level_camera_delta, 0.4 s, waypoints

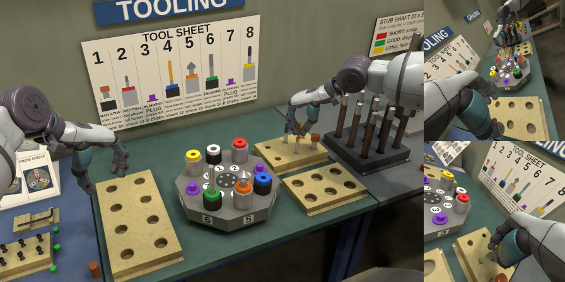R 260 635 957, -3 100 3, -78 -4 62, 0, tips 22 49 153, 33 68 154, 9 69 155. L -262 519 611, -1 100 0, -59 0 -81, 56, tips 21 -20 153, 34 -96 155, 9 -96 155. Base. Camera 766, -2 57 82, 100 4 0

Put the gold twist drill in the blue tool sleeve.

R500486500501500501500t500506498i499497499m500497497 L500500500500500500501t500500500i500500500m500499500 B500500500
